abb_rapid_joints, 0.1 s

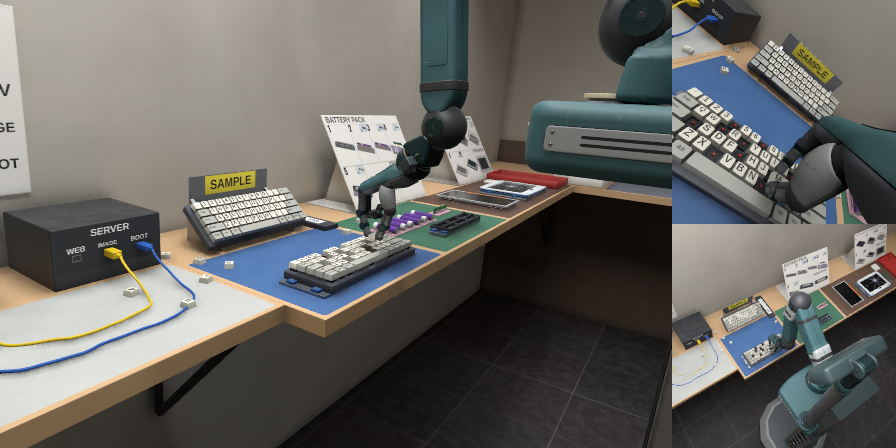R joints 3 47 139 -44 3, 445 -3 893, 1 3 -100, 100 -9 0, 4, tips 16 33 124, 16 61 125, 7 44 72. Torso joints 770. Camera -23 775 1138, 56 -79 -25, -80 -59 6
MoveAbsJ [3.0,47.2,139.4,-43.9,2.9], vmax, fine, tool0;
g_MoveTo 4.3;
Set_thumb [15.7,33.3,124.0];
Set_index [15.5,61.2,125.4];
Set_middle [6.5,43.9,71.6];
Set_torso [770.1];

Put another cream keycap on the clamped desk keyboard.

MoveAbsJ [2.5,48.2,138.8,-44.2,0.4], vmax, fine, tool0;
g_MoveTo 2.2;
Set_thumb [16.0,34.9,123.5];
Set_index [15.7,59.3,125.0];
Set_middle [6.4,43.9,71.5];
